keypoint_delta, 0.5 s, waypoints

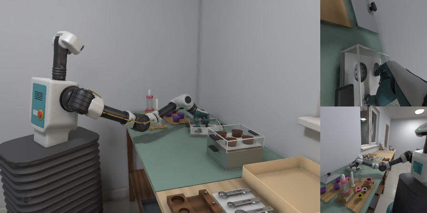R 266 499 1379, 29 90 -32, 74 0 68, 32, tips 14 14 124, 15 78 125, 6 44 68, -10 40 61, -21 40 55. Base. Camera 521, 0 25 97, 100 1 0

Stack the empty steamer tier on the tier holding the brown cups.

R500420479511500512489500492t501517498i502484498m500500496r500501496l500501497 B500500500
